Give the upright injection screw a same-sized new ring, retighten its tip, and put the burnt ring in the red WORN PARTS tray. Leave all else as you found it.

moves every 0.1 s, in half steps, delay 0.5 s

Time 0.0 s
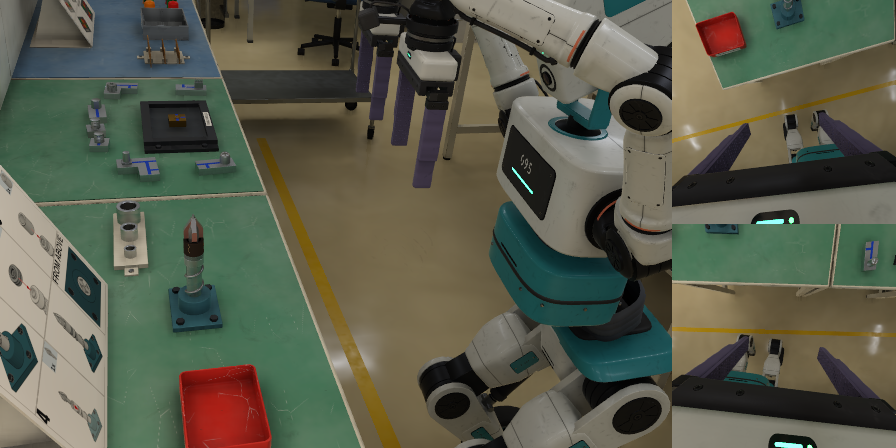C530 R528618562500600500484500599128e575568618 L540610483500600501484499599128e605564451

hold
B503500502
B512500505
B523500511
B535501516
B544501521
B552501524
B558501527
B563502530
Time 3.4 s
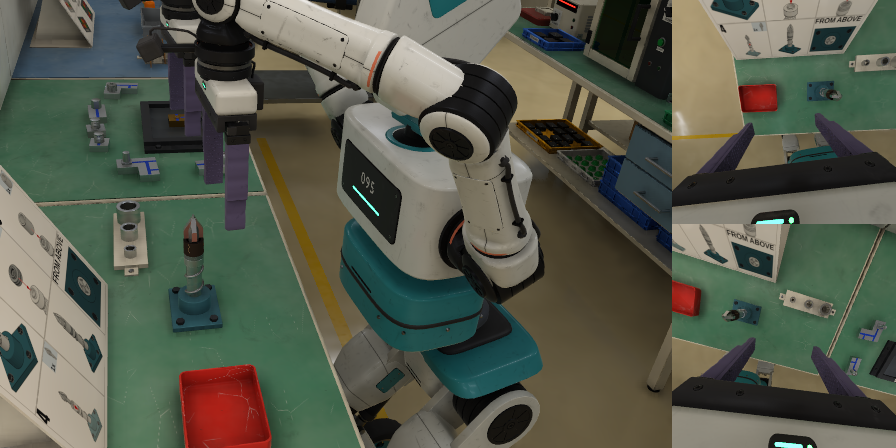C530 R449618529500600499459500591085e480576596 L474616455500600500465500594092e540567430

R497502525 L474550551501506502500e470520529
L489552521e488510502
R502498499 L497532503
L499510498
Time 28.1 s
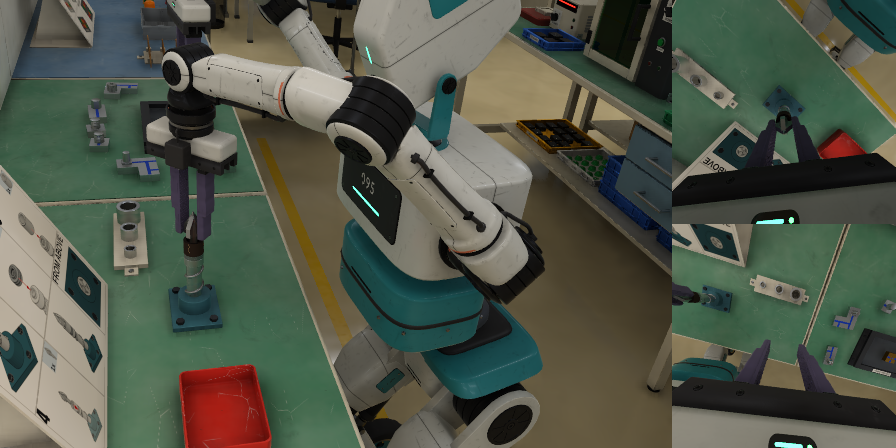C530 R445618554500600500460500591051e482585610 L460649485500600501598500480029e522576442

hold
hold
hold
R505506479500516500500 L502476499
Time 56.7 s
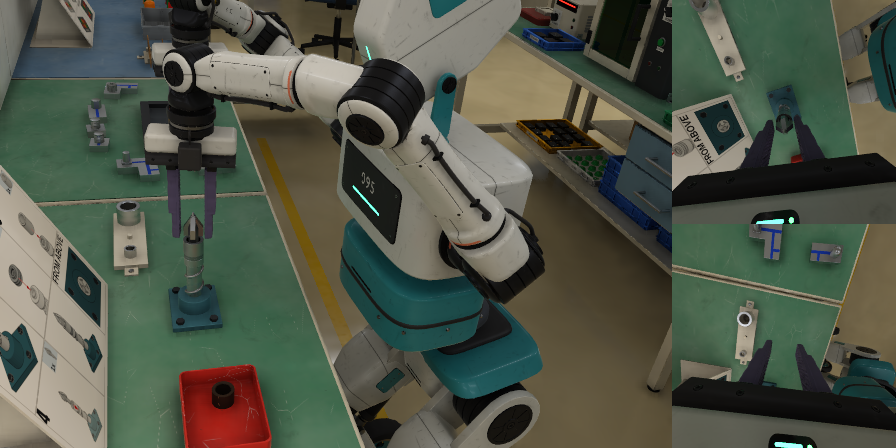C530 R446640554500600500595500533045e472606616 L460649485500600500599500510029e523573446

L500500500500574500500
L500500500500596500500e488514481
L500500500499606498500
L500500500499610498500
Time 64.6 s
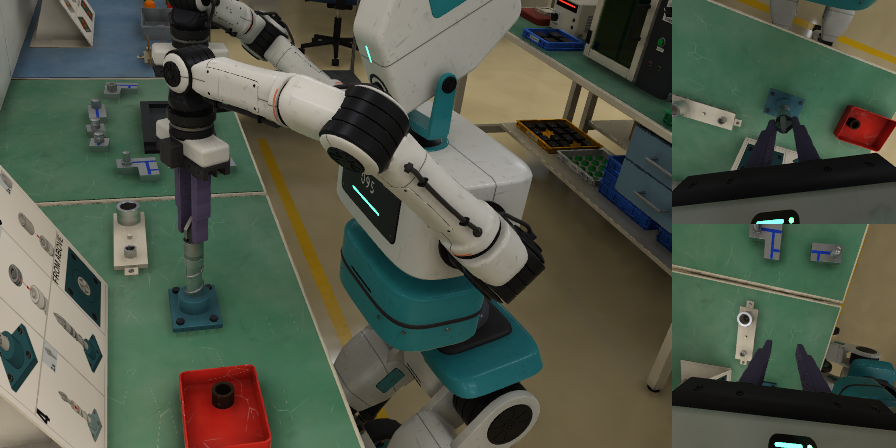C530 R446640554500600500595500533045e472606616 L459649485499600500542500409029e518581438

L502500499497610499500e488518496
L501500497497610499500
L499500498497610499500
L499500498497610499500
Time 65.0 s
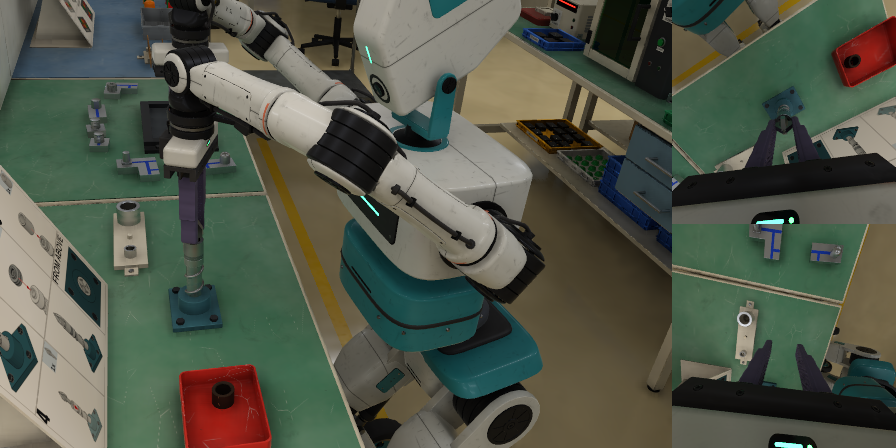C530 R446640554500600500595500533045e472606616 L459649485499600500471500404029e515587434

L499500498497610499500
L499500498497610499500e491514499
L499500498497608499500
L499500498497608499500
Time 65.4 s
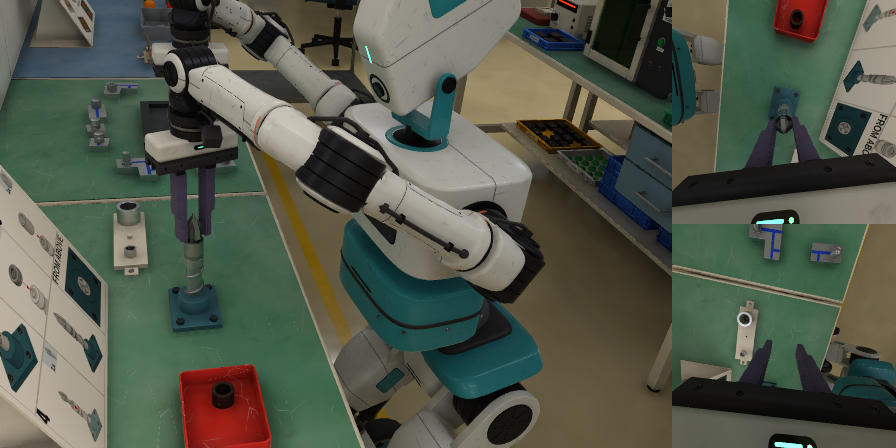C530 R446640554500600500595500533045e472606616 L460650485499600501410500457029e512592432

L499500498497610499500
L499500498497608499500
L497500499498594501500
L497500499498574501500
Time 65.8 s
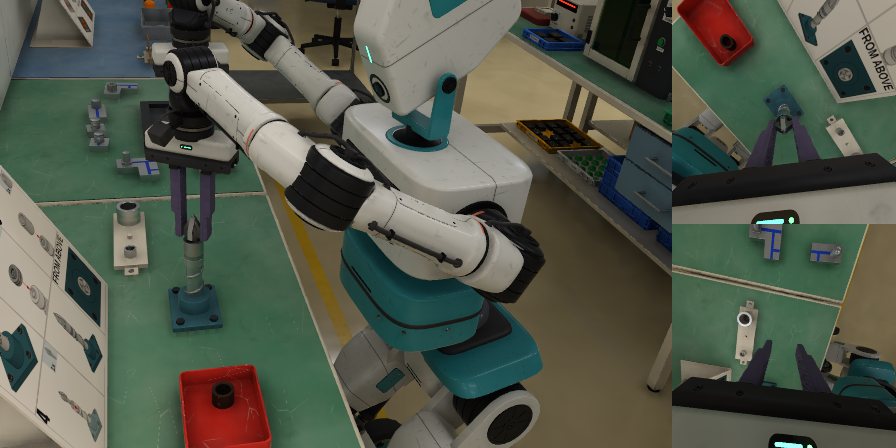C530 R446640554500600500594500533045e472606616 L460650485500600500408500538029e510596431

L497500499498542501500
L497500499498514501500
hold
hold
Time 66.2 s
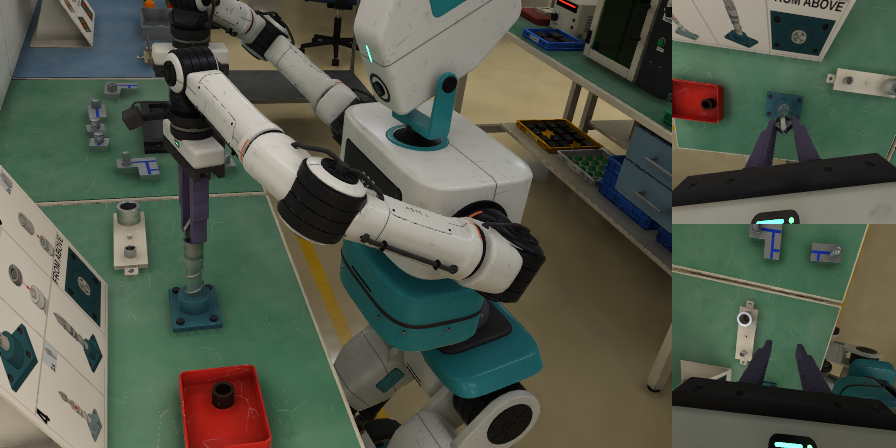C530 R446640554500600500595500533045e472606617 L460650485500600500464499593029e508600430

L500500500500500500500
hold
hold
hold
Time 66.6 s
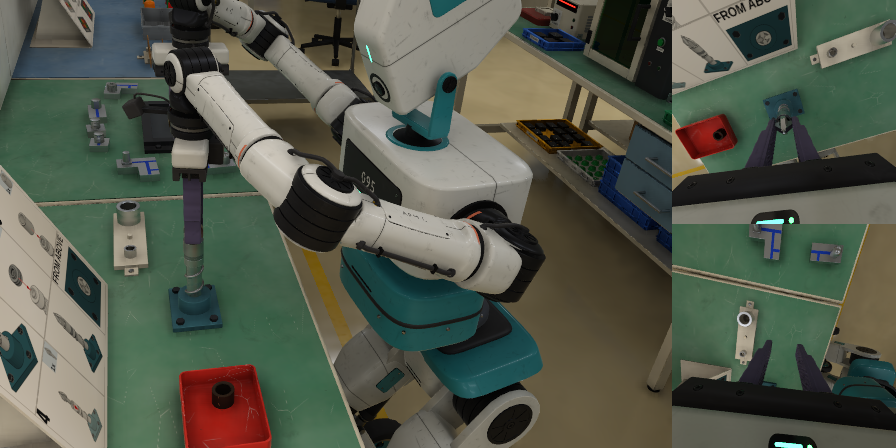C530 R446640554500600500595500533045e472606617 L460650485500600501490499599029e507601430

L500500500500498500510
L500500500500500500509
L500500500500500500500
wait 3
L500500500498488501500e503490503
L498500501498460501500e511472506
L498500501500432500500
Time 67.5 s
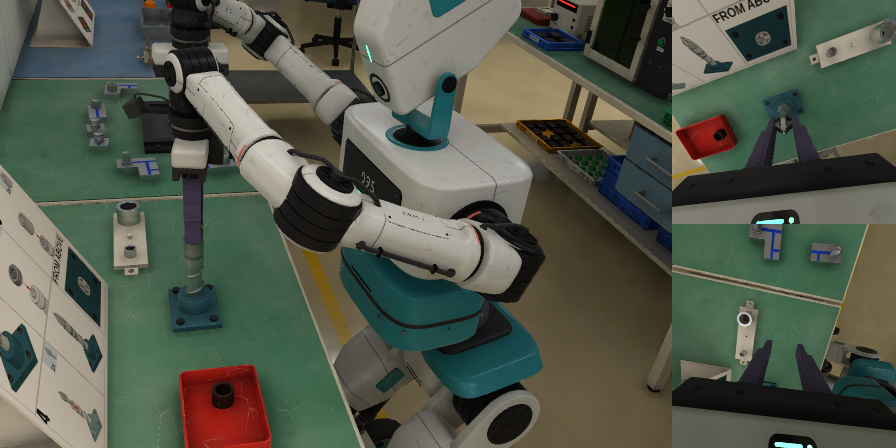C530 R446640554500600500595500533045e472606616 L460650485500600501490499599038e507601430

L500500500500408500500
L500500500500396500500
L500498500501392502500e512476504
L500500500501390502500
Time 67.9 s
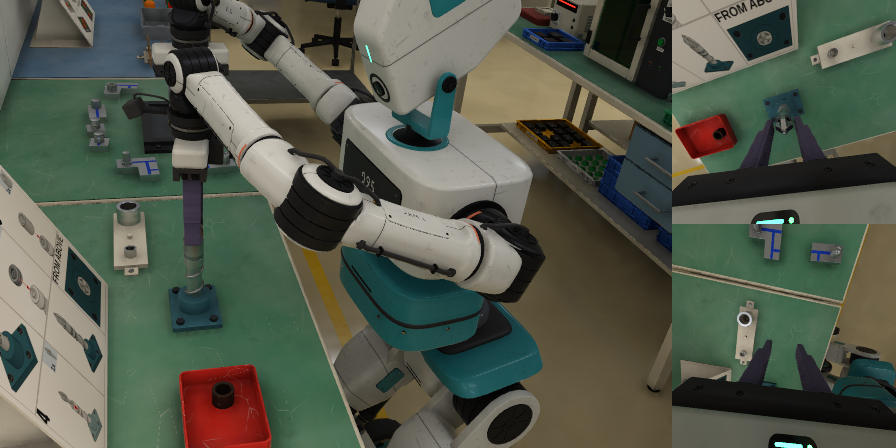C530 R446640554500600500595500533045e472606616 L460650485499600500482500598038e508598430

L499500498501390502500
L500500500501390502500
L500500500501390502500e514476508
L500500500503390501500
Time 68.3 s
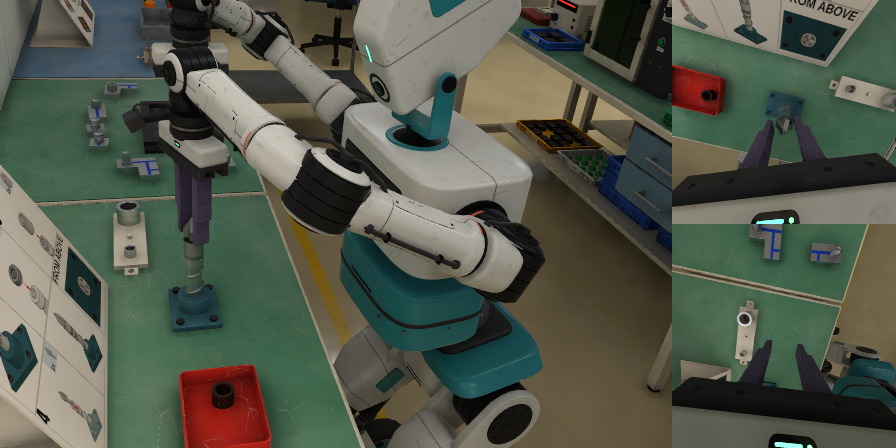C530 R446640554500600500595500533045e472606617 L460650485500600499423500563038e510594431

L500500500503390501500
L500500500500390500500
L500500500500392500500
L500498500501392502500
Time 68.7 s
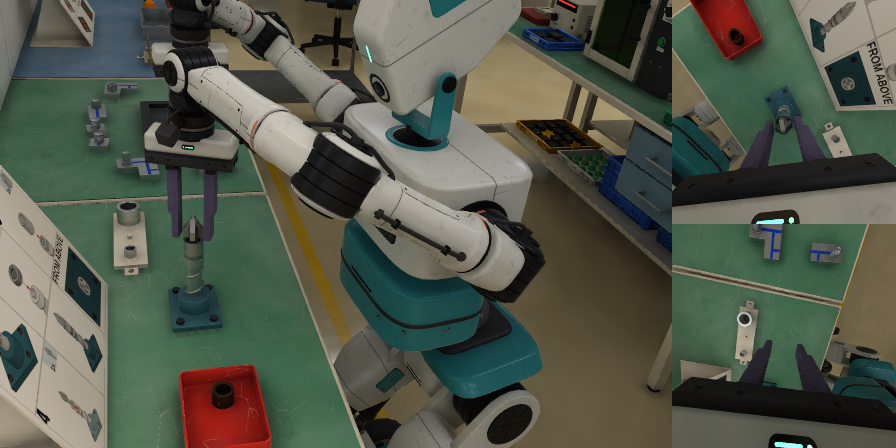C530 R446640554500600500595500533045e472606616 L460650485499600499401499485038e513589433

L500498500501390502500
L500500500500390500500
L500500500500390500500
L500500500501390502500
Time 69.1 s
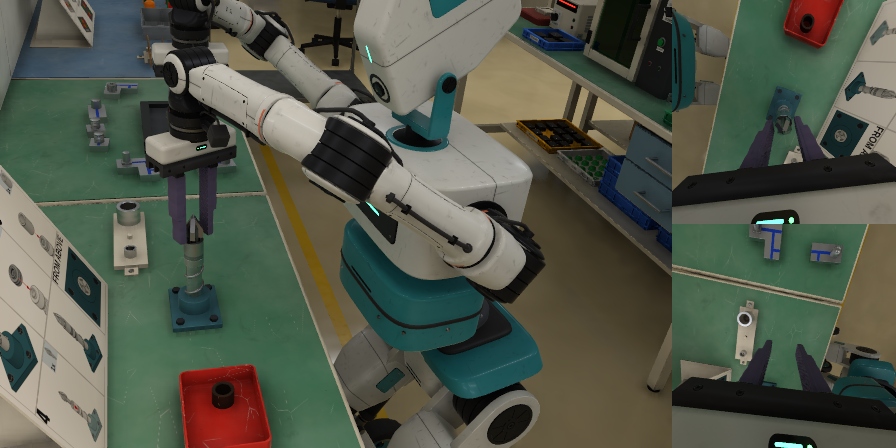C530 R446640554500600500595500533045e472606616 L460650485500600499445500417038e515585435

L500500500501390502500
L500500500500390500500e517474528
L500500500500392500500
L500500500500398500500
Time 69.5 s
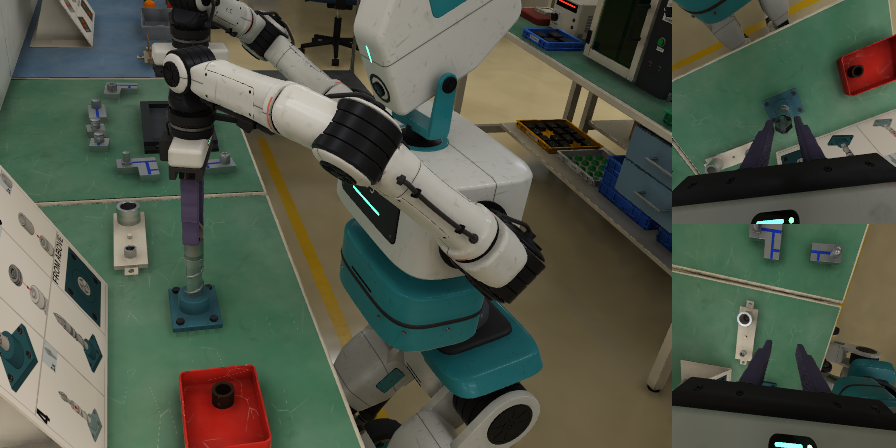C530 R446640554500600500595500533045e472606616 L459650485500600500535500406038e518581438

L500500500500412500500
L500498500500434500500
L500498500498468501500
L499500498500492500500
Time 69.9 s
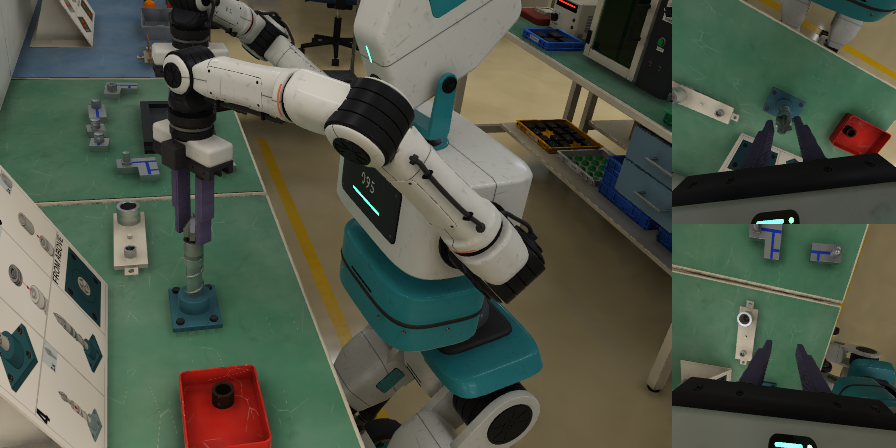C530 R446640554500600500595500533045e472606616 L459650485500600500588500453038e522575443

hold
L500500500500500500462
hold
hold
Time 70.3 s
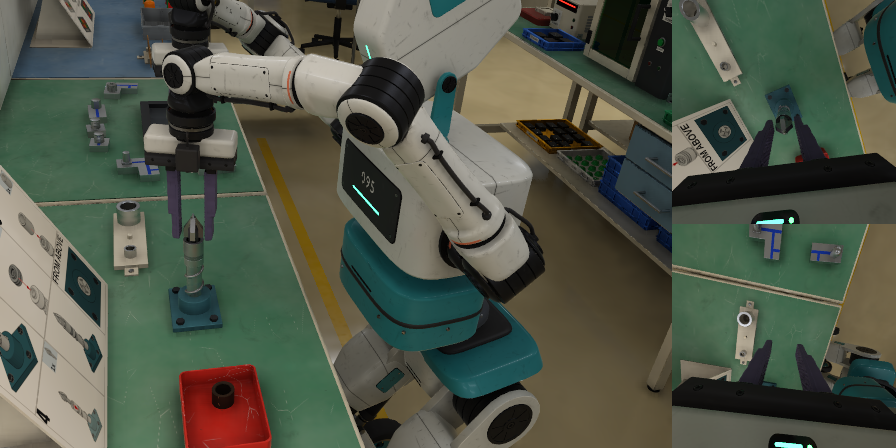C530 R446640554500600500595500533045e472606617 L460650485500600500600500510038e524573447

hold
hold
hold
L500500500500510500500
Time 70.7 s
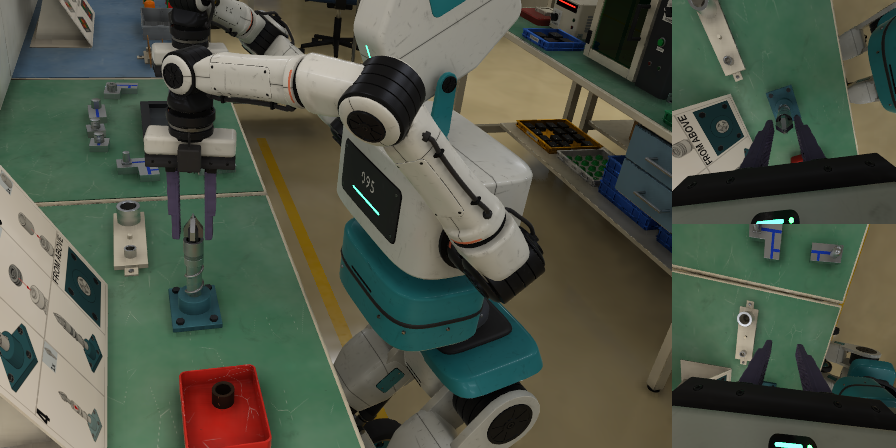C530 R446640554500600500595500533045e472606617 L460650485500600500599500511038e524573447

L500500500500530500500
L500500500500556500500
L500500500500584500500
L500500500500602500500
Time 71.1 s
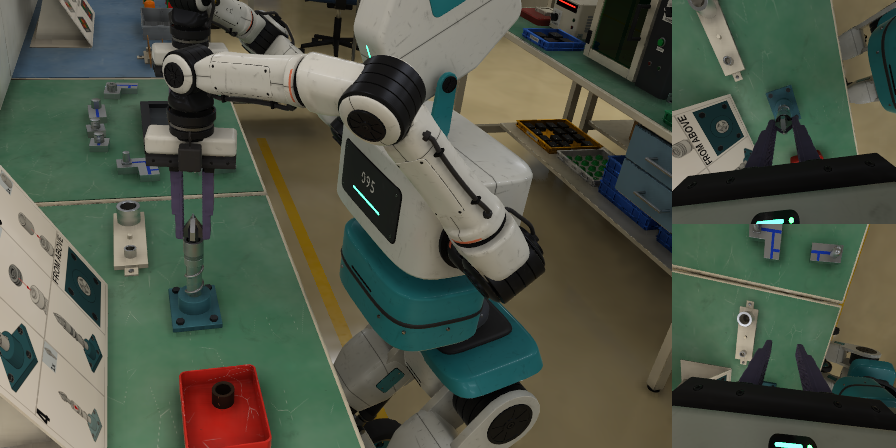C530 R446640554500600500595500533045e472606617 L460650485500600500599500511029e524573447

L500500500499608498500e485520478
L500500500499610498500
L500500500499610498500
L500500500499610498500
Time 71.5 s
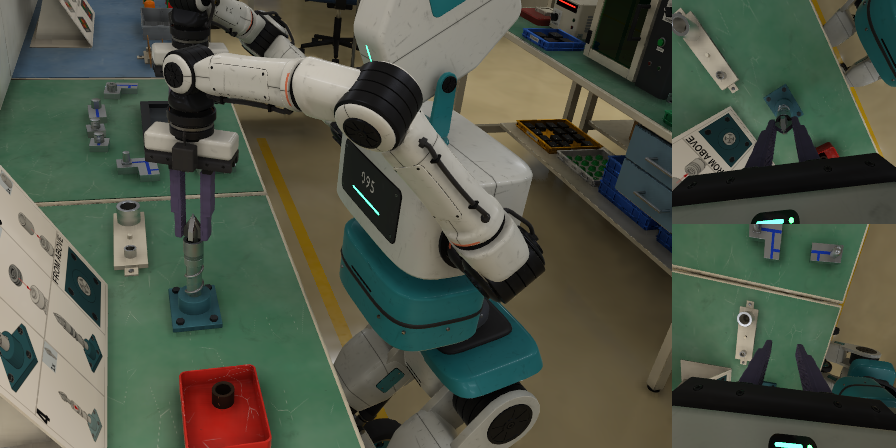C530 R446640554500600500595500533045e472606617 L460650485500600500595500470029e522575443

L500500500499610498500
L500500500499608498500e487520488
L500500500497608499500
L500500500497610499500
